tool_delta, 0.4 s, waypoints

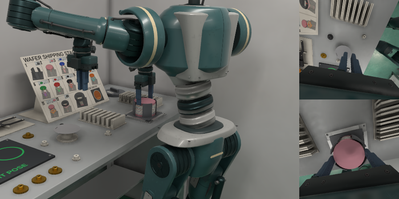R -5 455 1511, 2 100 0, 51 -1 86, 91. L -239 340 1267, 0 100 -1, 86 -1 -50, 12. Base. Camera 533, 1 29 96, 100 -4 0

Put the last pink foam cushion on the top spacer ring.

R500500500500500500517 B500500500
